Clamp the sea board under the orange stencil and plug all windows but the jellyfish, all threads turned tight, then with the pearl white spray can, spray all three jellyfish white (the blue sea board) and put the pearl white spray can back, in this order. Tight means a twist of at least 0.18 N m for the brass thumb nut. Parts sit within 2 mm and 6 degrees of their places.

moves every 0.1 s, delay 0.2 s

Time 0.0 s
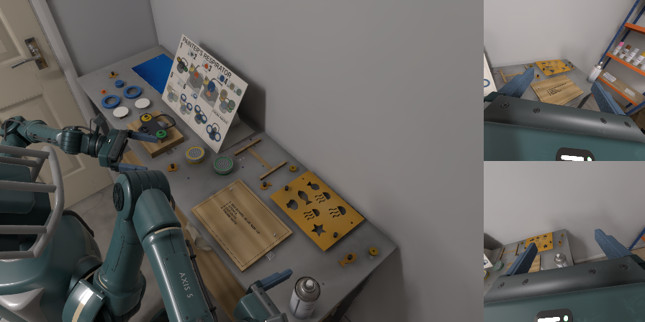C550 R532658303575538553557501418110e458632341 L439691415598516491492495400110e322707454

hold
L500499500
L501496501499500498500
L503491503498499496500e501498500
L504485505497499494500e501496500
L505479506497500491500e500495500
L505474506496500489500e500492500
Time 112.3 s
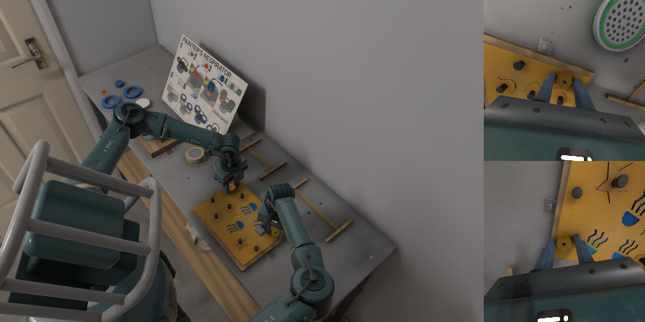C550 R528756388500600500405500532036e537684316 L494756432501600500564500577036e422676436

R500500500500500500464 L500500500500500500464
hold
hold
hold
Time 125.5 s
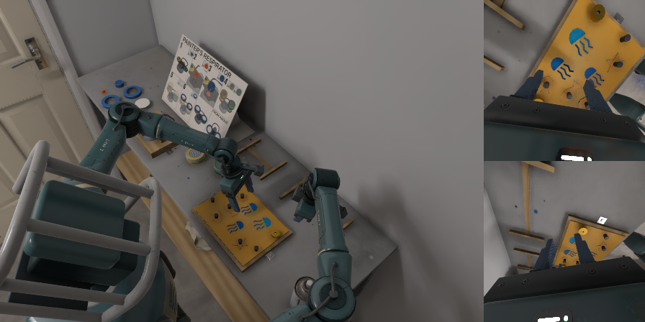C550 R546728392485597520461513409038e544674306 L505746410526595483447500415082e419677436

R508465472510500508500 L521495461490508487500
R499472467510500508500 L520495461490508487500
R493483469508500506500 L519495461489508488500
R490493476505500505500 L519495461489508488500e511516495
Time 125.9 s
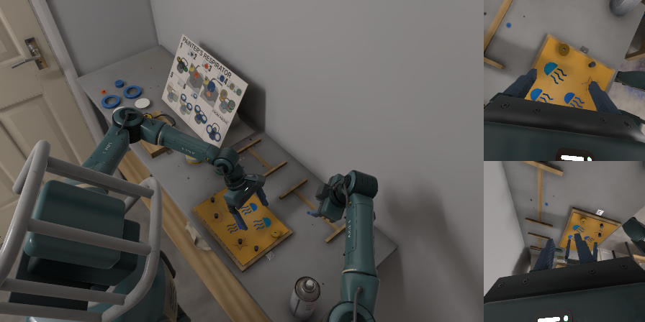C550 R553709382472589537459524412038e551671287 L515743391543583464436499423099e422684435

R492498487503499503500 L519496462489508488500e512518494
L518496462488508488500e513522492
R500501500500500501500 L518496461488508489500e514528489
L518496461487508489500e515531486
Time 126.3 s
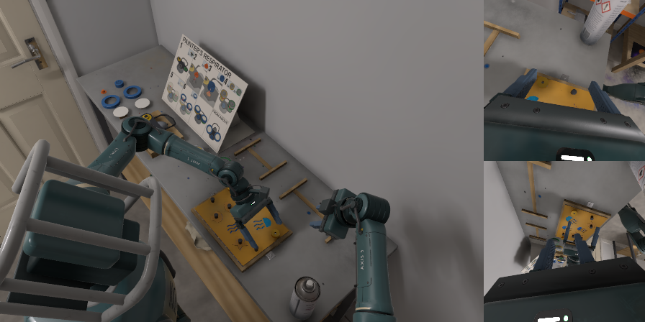C550 R550706373467584543457528414038e553673277 L522741376550569448428500431099e426690433

L517497461487508490500e515533483
L517497462487508490500
L516497462487508491500
L514498465488507492500
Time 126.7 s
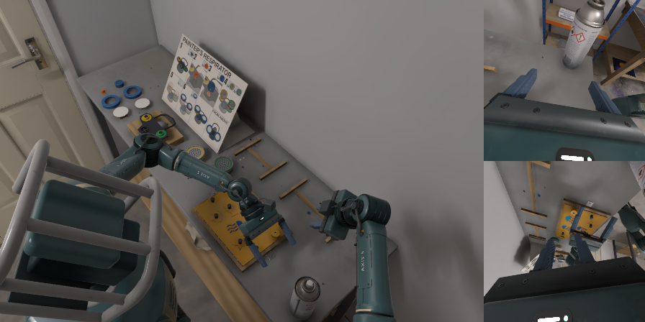C550 R550706373467584543457528414038e553673277 L531739358552546428419499441099e434707425

L511499472490506493500
L508499481493504495500
L504499491
hold
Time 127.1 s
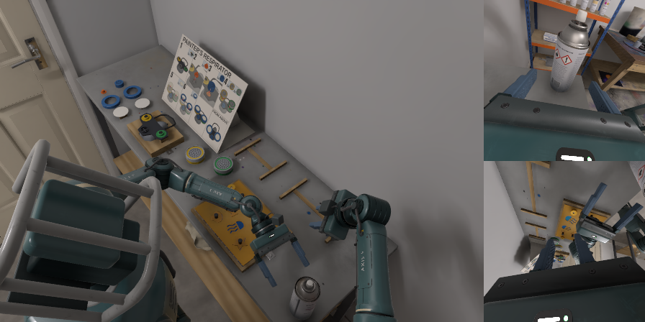C550 R551706373467584543457528414038e553673277 L536738345549530418414500449099e439716417

L500500500500500500500
hold
hold
L502502496
L506503490
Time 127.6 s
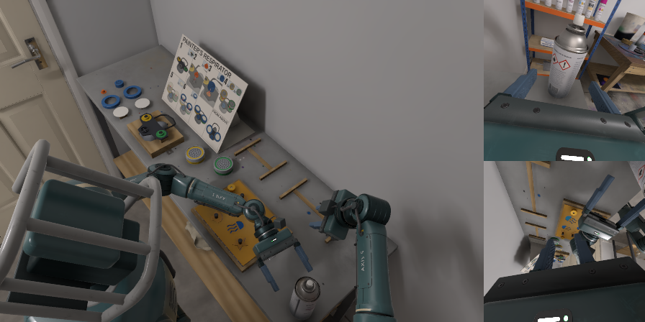C550 R550706373467584543457528414038e553673277 L537738343548526416413500450099e440718415

L511505482
L514506476
L515507473
L514507475500500499460
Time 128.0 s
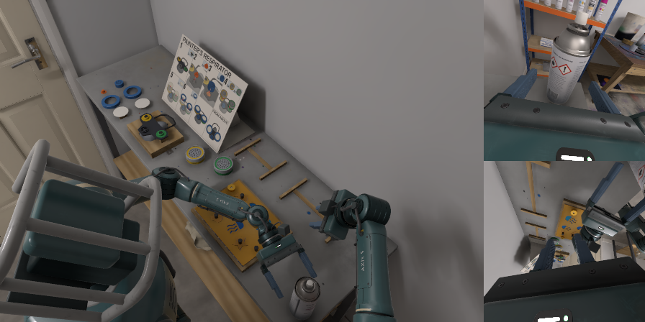C550 R550706373467584543457528414038e553673277 L542740336548526416413500450099e445720410

L512505481500500499460
L508503487500500500460
L504502494500500500460
L501501498501500500460
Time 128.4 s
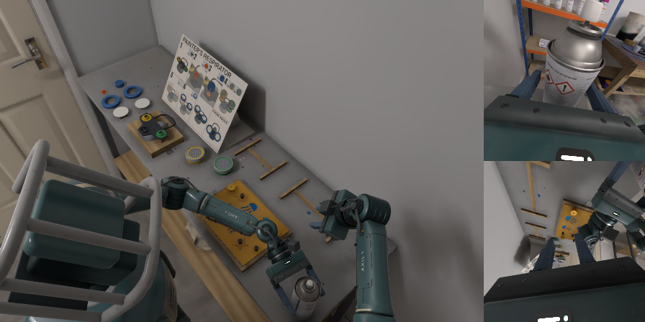C550 R551706373467584543457528414038e553673277 L547742327548526416413500451076e451721403

L500500500501500500460
L500500501500500500490
L500500501500500500490
L500500501500499500490
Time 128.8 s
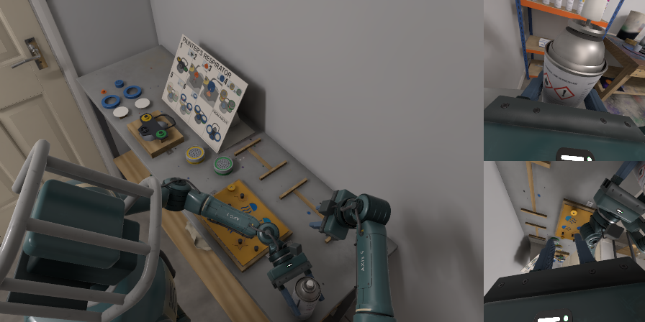C550 R550706373467584543457528414038e553673277 L547742326548526416413501451066e452721403

hold
hold
hold
hold
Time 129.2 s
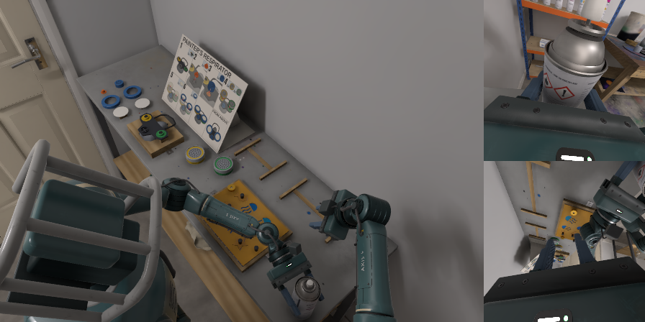C550 R551706373467584543457528414038e553673277 L547742327548526416413500450066e451721403

hold
L500499501
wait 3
R499500500500500500462 L500494500
L499488501
L496480505502501502500
L490474511504501504500
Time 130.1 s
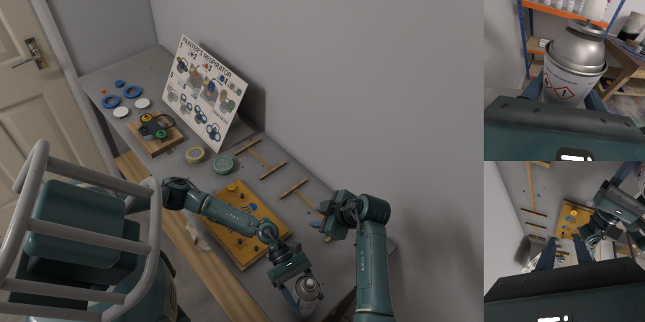C550 R550706373467584543457528414029e553673277 L547741327548526416413501450066e451721404

L482474522506501506500
L473479531508501508500
L467485538510502510500e480460536
L465490541510502511500e476463532
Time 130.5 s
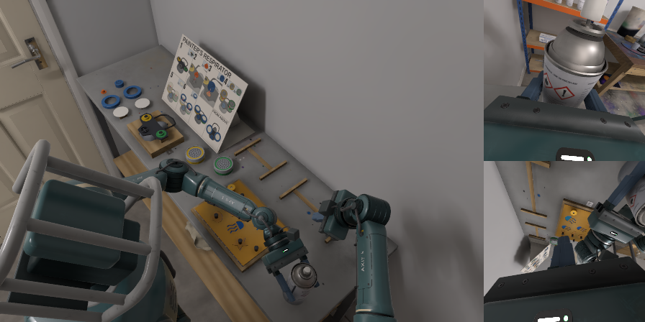C550 R550706373467584543457528414000e553673277 L539730336545537419413497451066e448707417

L464494543510502510500e472470527
L463496543510502510500e469474523
L462498543510502511500e470476519
L462498543511502511500e470477516
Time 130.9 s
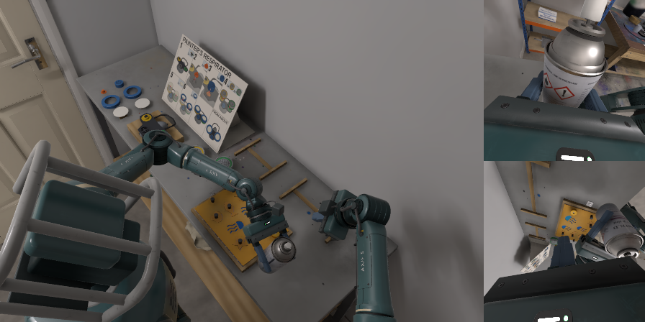C550 R550706373467584543457528414000e553673277 L526728351537554424412492452066e440695427

R499500500 L462499544511502510500e471478513
R496499501501500500500 L462500544511502510500
R486499506503500502500 L462500543510502510500
R474498512505500504500 L462500544511502510500
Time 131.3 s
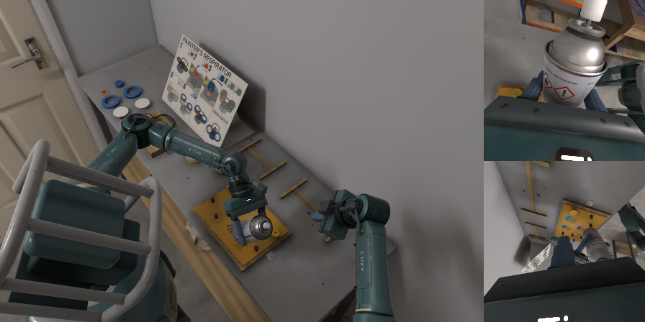C550 R550706373467584544457528414000e553673277 L510728370526570433413487452066e426685434

R460497517507500506500 L462500544511502510500
R451496521509500507500 L461500545511503510500
R448498522510500508500 L461500545511503510500
R448500522511500508500 L462500545511502510500e477488500
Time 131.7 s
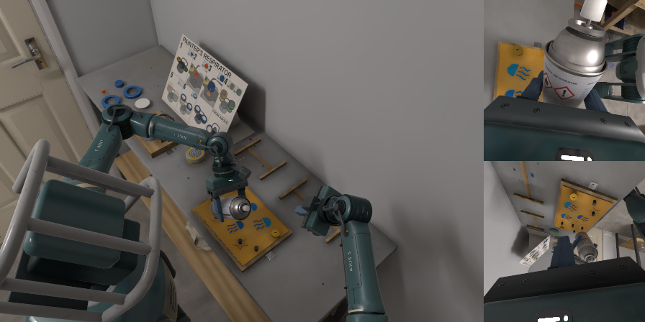C550 R534705380460576552455533417000e553676278 L491728391512584447414482452066e411678437

R449501522511499508500 L462500544511502510500e477488500
R449501522510499508500 L462500545511502510500
R449503522510500508500 L463500543511502510500
R449505521510500508500 L467499539510502509500
